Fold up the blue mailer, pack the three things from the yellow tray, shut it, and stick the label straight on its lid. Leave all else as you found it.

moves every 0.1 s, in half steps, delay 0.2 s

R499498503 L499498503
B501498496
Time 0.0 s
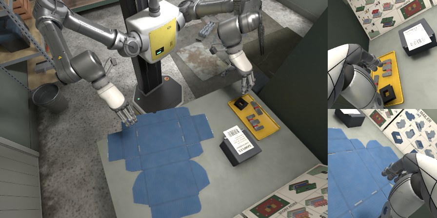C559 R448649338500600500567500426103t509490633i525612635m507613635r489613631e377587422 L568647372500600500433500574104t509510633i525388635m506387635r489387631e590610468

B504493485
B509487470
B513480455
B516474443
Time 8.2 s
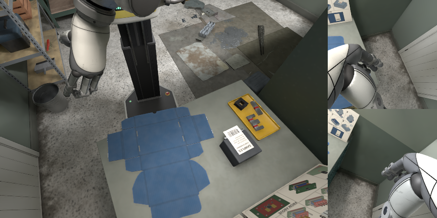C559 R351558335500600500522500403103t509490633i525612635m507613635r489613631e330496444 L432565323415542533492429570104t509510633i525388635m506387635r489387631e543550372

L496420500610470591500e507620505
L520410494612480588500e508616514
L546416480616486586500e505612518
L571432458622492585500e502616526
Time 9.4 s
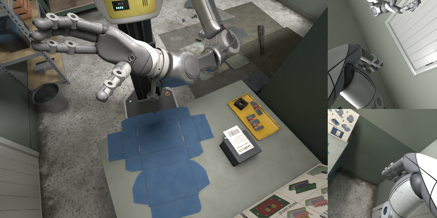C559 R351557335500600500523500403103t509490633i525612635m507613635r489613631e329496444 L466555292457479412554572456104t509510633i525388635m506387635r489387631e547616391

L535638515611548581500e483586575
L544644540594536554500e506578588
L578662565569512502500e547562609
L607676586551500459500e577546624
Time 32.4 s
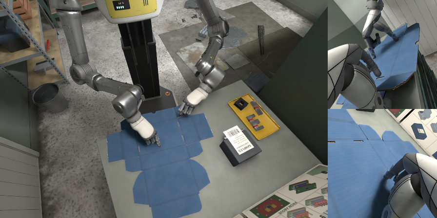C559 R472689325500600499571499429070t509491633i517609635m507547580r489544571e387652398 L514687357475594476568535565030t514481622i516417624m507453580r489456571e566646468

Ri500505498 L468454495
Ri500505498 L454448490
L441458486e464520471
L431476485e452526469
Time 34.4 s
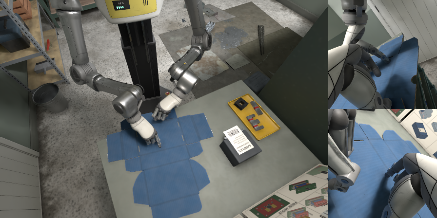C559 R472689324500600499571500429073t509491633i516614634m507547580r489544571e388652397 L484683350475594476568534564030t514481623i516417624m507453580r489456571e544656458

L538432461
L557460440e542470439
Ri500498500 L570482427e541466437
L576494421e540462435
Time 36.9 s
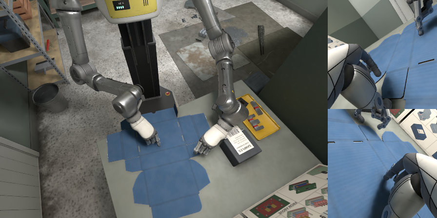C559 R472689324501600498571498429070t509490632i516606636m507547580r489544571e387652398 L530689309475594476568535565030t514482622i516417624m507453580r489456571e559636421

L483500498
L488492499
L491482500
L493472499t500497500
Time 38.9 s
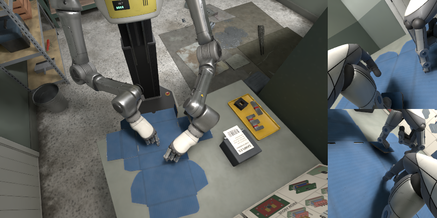C559 R472688324501600498570497429067t509491633i517603637m507547580r489544571e387652399 L497685301475594477568534564029t515480623i516417624m507453580r489456571e544639412

Ri501502499 Lt500501500
Ri501503499
Ri501504498 L500502500
Ri501507498
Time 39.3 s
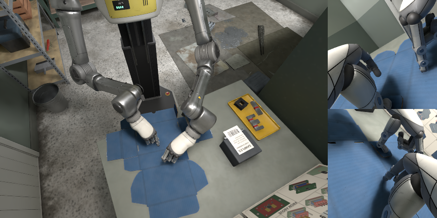C559 R472689324501600498570498429067t509491633i517602637m507547580r489544571e387652398 L496686301475594476568534564030t514481623i516417624m507453580r489456571e543639412

Ri501509497
Ri501511497
Ri501512496 L501480502
Ri500512496 L501444502
Ri500507497 L508418514
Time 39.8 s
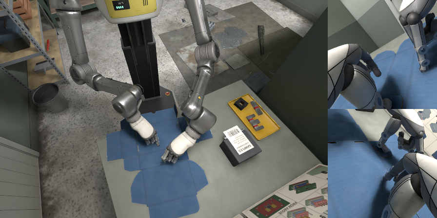C559 R472689324501600499571499429071t509491633i517610635m507547580r489544571e387652398 L496685301475594477568534565031t514482623i516417624m507453580r489456571e543639412

Ri500507497 L515418537500502500500
Ri500507497 L528438565t500499500
L540464588
Ri499506498 L552486597501504502500
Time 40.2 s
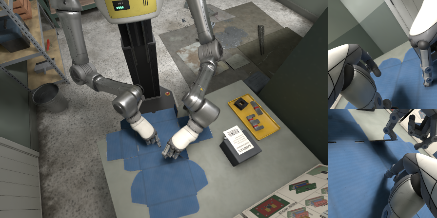C559 R472689324500600499571499429072t509492633i517612634m507547580r489544571e388652398 L499670307475594476569534564031t514482623i516417624m507453580r489456571e551639418

L563498593
L576506580e556498575
Ri500498501 L590512563e554490567
Ri500495502 L599516554e553482558
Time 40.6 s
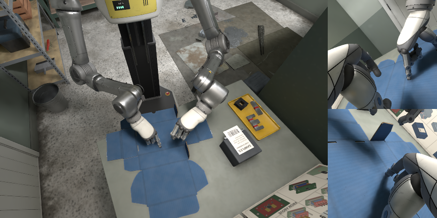C559 R472689324500600499571500429074t509491633i516617632m507547580r489544571e388652397 L510668324475594476569535563030t514482623i516417624m507453580r489456571e563641436

L602516548e552476551
L598524543e544478545
Ri500497501 L588536537e530484536
Ri500497501 L562548528
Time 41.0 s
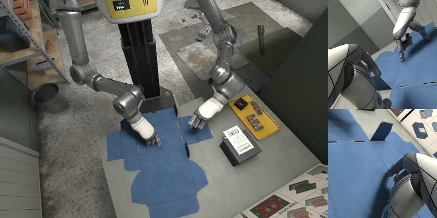C559 R472689324500600499571500429073t509491633i516614633m507547580r489544571e388652397 L530671334474594476569535563030t514482623i516417624m507453580r489456571e573638447

Ri500497501 L531556515
Ri500497501 L507552505
Ri500497501 L499538503
L498520501
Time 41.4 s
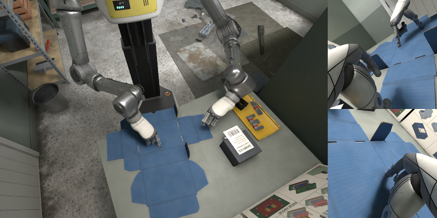C559 R472689324500600499571500429073t509491633i516613634m507547580r489544571e387652398 L541682339474594477569535563030t514482623i516417624m507453580r489456571e574638451

Ri500497501
hold
hold
Ri500496501
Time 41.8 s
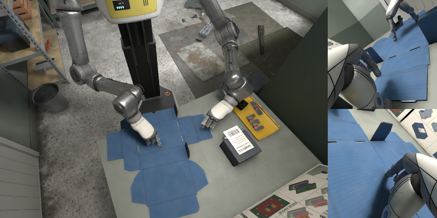C559 R472689324500600499571500429073t509491633i516613634m507547580r489544571e388652398 L541686339474594477570535563030t514482623i516417624m507453580r489456571e573639451

L498504501
L498516501
L496520500
L490512498
L486502499
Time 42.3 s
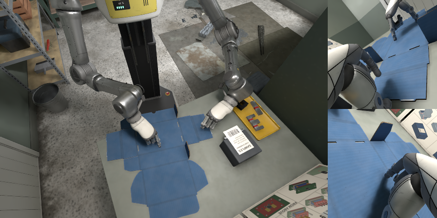C559 R472689324500600499571499429072t509491632i516611634m507547580r489544571e387652398 L541688339474594477569535563030t514482623i516417624m507453580r489456571e572639451

L481502499
Ri501498501 L483496498
Ri501498500 L486486499
L487476500
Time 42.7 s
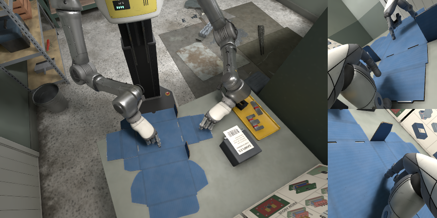C559 R472689324500600499571499429072t509491632i516611634m507547580r489544571e387652398 L539689338475594477570534563032t514483623i516417624m507453580r489456571e571640450

Ri500497501 L484466500t501496499
Ri500496501 L479458500t501494499
Ri500494502 L476454497t501492499
Ri501494502 L470452495t502491499
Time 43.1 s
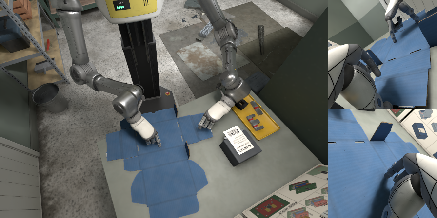C559 R472689324500600499571499429072t509490632i516611634m507547580r489544571e387652398 L537684338475594477570534563036t513487623i516417624m507453580r489456571e572639450

Ri501494502 L463450495t502490499
Ri502493502 L455448492t502489499
L448448491t502490499
L444452489t500499500
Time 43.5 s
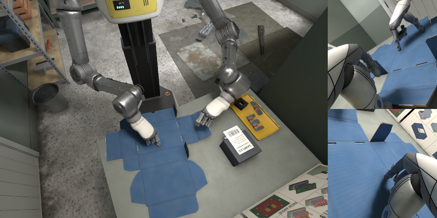C559 R472689324500600499571499429072t509490632i516609635m507547580r489544571e387652398 L531673337475594477570534563028t515480622i516417624m507453580r489456571e573638448

L440462489t499504501
L435474489t499505501
L433484488
L429492486e459520470
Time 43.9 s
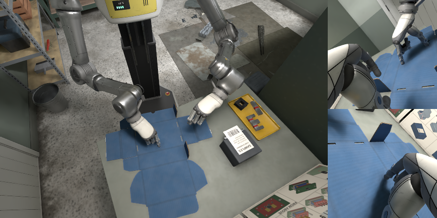C559 R472689324501600499570499429072t509490632i516608635m507547580r489544571e387652398 L521666335474594477570534563028t515479622i516417624m507453580r489456571e569639444

Ri502494501 L429502486e453522471
L432516486e453522475
Ri502493502 L437528488e454522481
L460542494e467518493
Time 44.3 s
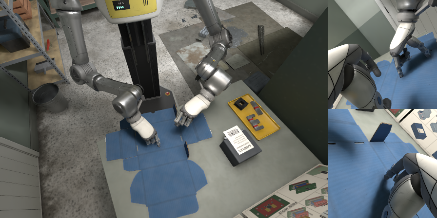C559 R472689324501600498570498429071t509490632i517608635m507547580r489544571e387652398 L505666331474594477570534563030t514481623i516417624m507453580r489456571e561644439

Ri501492502 L496552502e486510508
L521558505e500504513
L527558504e504502512
L524554503e504502507
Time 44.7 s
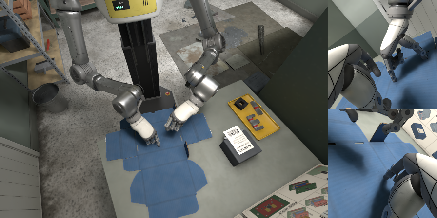C559 R472689324501600498570498429071t509490632i517607636m507547580r489544571e387652398 L501674330474594477570534563030t514481623i516417624m507453580r489456571e557646440

L520546503e500502504
Ri501492502 L514532504
hold
L501502502
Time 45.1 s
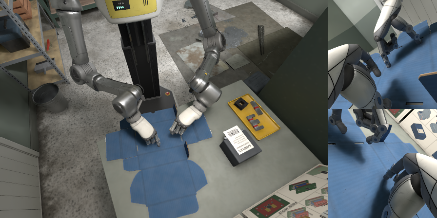C559 R472689324501600498571498429071t509489632i517607636m507547580r489544571e387652398 L506685331474594477570535563030t514481623i516417624m507453580r489456571e557647441

hold
hold
Ri501493501 L501460502
L508426502
L529420507
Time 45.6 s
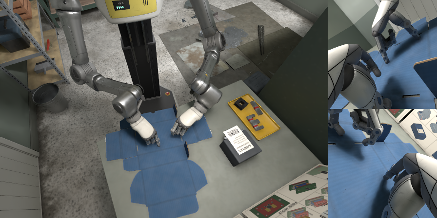C559 R472689324501600498571498429071t509489632i517606636m507547580r489544571e387652398 L506684331474594477570535563030t514481623i516417624m507453580r489456571e558646442

L553444515
L577470520
Ri500492502 L589488523
L594498523e544474527
